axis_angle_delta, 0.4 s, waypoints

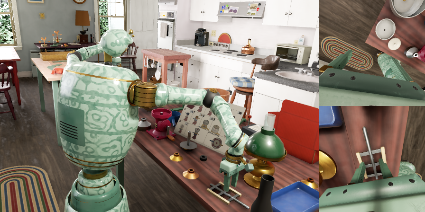R 145 -648 55, 0 -1 -100, -96 27 0, 40. L 557 396 301, 0 0 -100, -15 -99 0, 110. Base. Camera -797 -919 709, 78 53 -32, 57 -82 4

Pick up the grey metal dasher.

right position: 0.1 0.2 -2.6; rotation: 0.73 -0.68 -0.12 0.6; gripper: 3.5
left position: 0.0 0.0 0.0
